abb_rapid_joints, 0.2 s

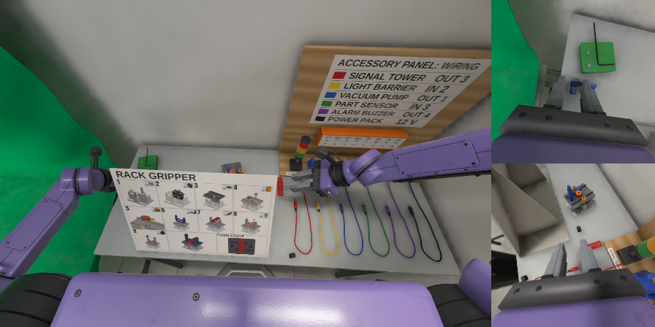R joints 142 36 4 129 -139 24 -149, 401 -146 987, 15 69 -71, 98 -21 0, 28. L joints 151 122 15 111 35 60 -5, 468 459 887, 56 -1 -83, -2 -100 0, 31. Torso joints 836. Base. Head 1 58. Camera 119 2 1538, 54 1 -84, 3 -100 0
T_ROB_R: MoveAbsJ [141.7,35.6,3.6,129.1,-139.1,24.0,-149.1], vmax, fine, tool0;
T_ROB_R: g_MoveTo 28.4;
T_ROB_L: MoveAbsJ [150.6,122.4,15.0,111.3,34.6,59.9,-4.5], vmax, fine, tool0;
T_ROB_L: g_MoveTo 30.9;
Set_torso [835.9];
Set_base [0.0,0.0,0.0];
Set_head [1.5,57.5];

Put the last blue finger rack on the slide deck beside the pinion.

T_ROB_L: MoveAbsJ [150.7,122.5,14.9,111.3,34.3,60.0,-4.2], vmax, fine, tool0;
